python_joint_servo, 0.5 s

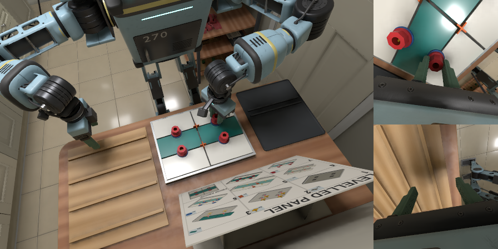R joints 116 74 -88 125 91 -91 -40, 400 -346 106, 1 1 -100, -100 0 -1, 81. L joints 119 25 -101 107 90 -80 -167, 447 69 53, 0 0 -100, -93 -37 0, 28. Torso joints 418. Base. Camera 811 -108 701, -50 9 -86, 30 95 -7
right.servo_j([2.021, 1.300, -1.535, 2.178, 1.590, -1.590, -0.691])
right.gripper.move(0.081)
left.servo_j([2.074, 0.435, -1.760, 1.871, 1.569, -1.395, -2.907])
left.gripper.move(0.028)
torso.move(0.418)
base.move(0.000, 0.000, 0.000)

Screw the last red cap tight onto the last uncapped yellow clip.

left.servo_j([2.070, 0.435, -1.755, 1.871, 1.567, -1.400, -2.760])
left.gripper.move(0.043)
